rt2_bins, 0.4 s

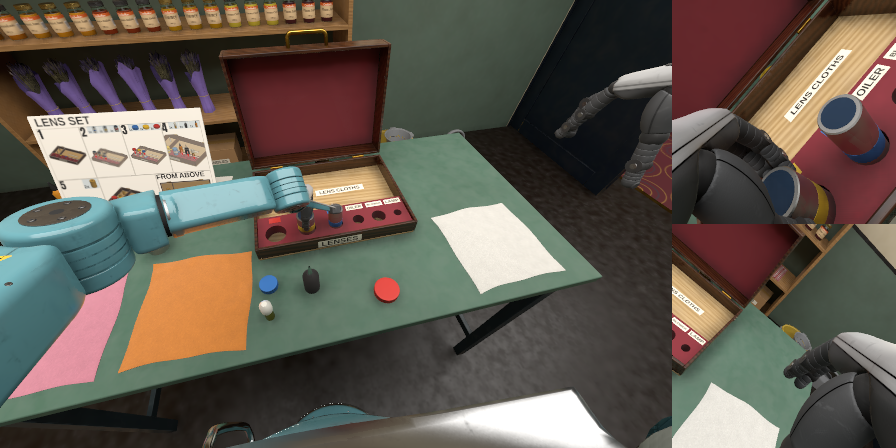R 382 -420 371, 0 0 -100, 100 0 0, 96, tips 15 -12 123, 21 106 124, 4 106 125. L 574 2 79, 0 0 -100, -100 10 0, 38, tips 14 -20 124, 21 -73 125, 3 -74 125. Base. Head -8 50. Camera 124 -11 584, 64 -9 -77, -14 -99 0

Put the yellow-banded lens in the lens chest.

0 128 128 128 128 128 128 0 128 128 128 128 128 128 128 128 128 128 128 120 128 128 128 193 128 128 128 128 128 128 128 128 128 128 128 128 128 128
